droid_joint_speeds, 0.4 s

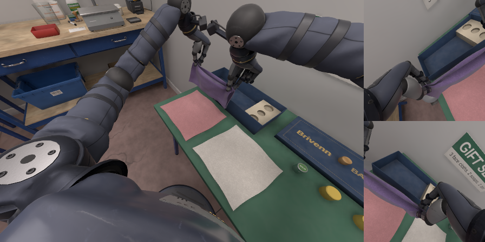R joints 107 11 -91 92 -105 103 -73, 536 3 202, -6 3 -100, 87 -49 -7, 4, tips 17 23 124, 21 42 123, 6 42 122, -10 43 56, -22 42 51. L joints 75 30 -41 79 64 -93 2, 644 179 202, -6 4 -100, -83 55 7, 2, tips 17 -32 125, 24 -49 125, 6 -49 125, -10 -43 56, -22 -42 51. Torso joints 595. Base. Camera 117 28 496, 53 24 -81, 41 -91 0

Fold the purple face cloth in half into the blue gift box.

[0.00, 0.00, 0.00, 0.00, 0.00, 0.00, 0.00, 1.00, 0.000, 0.000, 0.000, 0.000, 0.000, 0.000, 0.000, 0.000, 0.000, 0.000, 0.000, 0.000, 0.000, 0.000, 0.000, 0.00, 0.00, 0.00, 0.00, 0.00, 0.00, 0.00, 1.00, 0.000, 0.000, 0.000, 0.000, 0.000, 0.000, 0.000, 0.000, 0.000, 0.000, 0.000, 0.000, 0.000, 0.000, 0.000, 0.000, 0.000, 0.000, -0.101]
